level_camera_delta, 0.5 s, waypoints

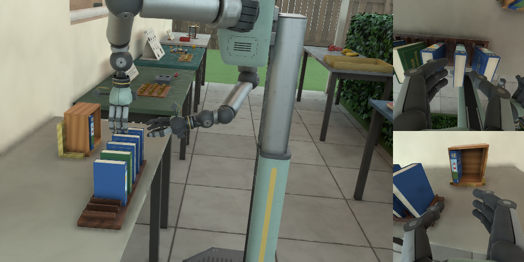R -151 574 1510, -96 26 -10, -11 0 99, 55, tips 0 -38 145, 23 36 146, 0 36 146, -23 36 146. L -236 484 1305, 0 100 -1, 5 1 100, 42, tips 0 31 145, 23 -29 146, 0 -29 146, -23 -29 146. Base. Camera 682, 2 35 94, 100 -6 0

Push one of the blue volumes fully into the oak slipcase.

R312515468499477500501t500500500i500500500m500500500r500500500 L499500500500500500499t500500500i500500500m500500500r500500500
